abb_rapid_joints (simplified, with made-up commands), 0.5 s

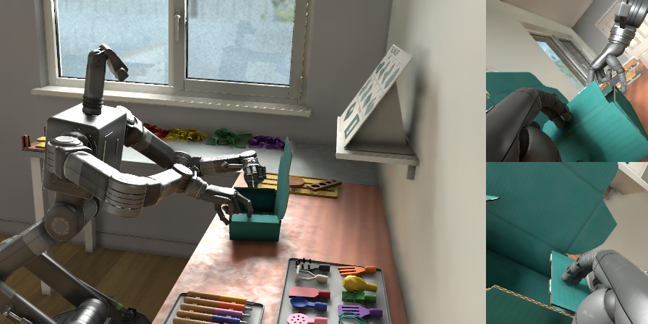R joints 94 42 -100 122 15 -76 100, 556 -111 69, 46 8 -88, 89 -5 46, 62, tips 15 10 124, 23 84 126, 6 89 124, -10 40 65, -21 39 59. L joints 48 31 -22 74 122 -68 -79, 581 130 73, 23 -75 -62, -8 62 -78, 51, tips 15 -14 124, 24 -81 125, 6 -79 125, -10 -40 66, -21 -39 59. Torso joints 193. Base. Camera 729 -1595 731, -10 95 -30, 99 12 4
T_ROB_R: MoveAbsJ [94.3,42.1,-99.9,122.2,14.8,-76.1,99.5], v10, fine, tool0;
T_ROB_R: g_MoveTo 62.1;
T_ROB_R: Set_thumb [14.9,9.7,124.4];
T_ROB_R: Set_index [23.2,84.4,125.5];
T_ROB_R: Set_middle [6.5,89.2,124.1];
T_ROB_R: Set_ring [-9.7,40.5,64.5];
T_ROB_R: Set_little [-20.9,38.8,58.8];
T_ROB_L: MoveAbsJ [48.0,30.7,-22.4,73.7,121.5,-67.7,-79.4], v10, fine, tool0;
T_ROB_L: g_MoveTo 50.7;
T_ROB_L: Set_thumb [15.2,-14.0,124.2];
T_ROB_L: Set_index [23.7,-80.6,124.9];
T_ROB_L: Set_middle [6.3,-78.9,125.1];
T_ROB_L: Set_ring [-9.6,-40.4,66.0];
T_ROB_L: Set_little [-21.5,-39.0,59.3];
Set_torso [193.3];
Set_base [0.0,0.0,0.0];

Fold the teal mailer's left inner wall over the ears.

T_ROB_R: MoveAbsJ [94.0,42.2,-100.0,121.5,15.6,-75.3,99.4], v10, fine, tool0;
T_ROB_R: g_MoveTo 60.0;
T_ROB_R: Set_thumb [14.7,10.7,124.4];
T_ROB_R: Set_index [23.2,84.6,125.5];
T_ROB_R: Set_middle [5.9,86.1,125.0];
T_ROB_R: Set_ring [-9.8,40.5,64.5];
T_ROB_R: Set_little [-20.6,38.8,58.9];
T_ROB_L: MoveAbsJ [50.6,30.1,-26.0,76.2,116.4,-64.8,-74.6], v50, fine, tool0;
T_ROB_L: g_MoveTo 39.2;
T_ROB_L: Set_thumb [15.2,-21.2,124.2];
T_ROB_L: Set_index [23.7,-75.6,124.9];
T_ROB_L: Set_middle [6.3,-74.9,125.1];
T_ROB_L: Set_ring [-9.6,-40.4,64.0];
T_ROB_L: Set_little [-21.5,-40.0,57.3];
Set_base [0.0,0.1,0.0];
